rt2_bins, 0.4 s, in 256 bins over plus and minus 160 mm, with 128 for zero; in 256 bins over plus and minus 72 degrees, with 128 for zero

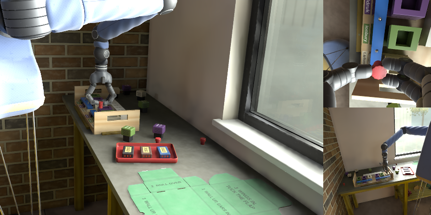R 629 118 987, -1 0 -100, 93 -37 -1, 14, tips 0 -19 157, 15 17 159, -15 18 160. Base. Camera -478 -1319 1518, 71 65 -28, 69 -72 6

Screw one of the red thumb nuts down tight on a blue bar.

0 128 134 104 128 128 132 255 128 128 128 128 128 128 128 128 128 128 128 128
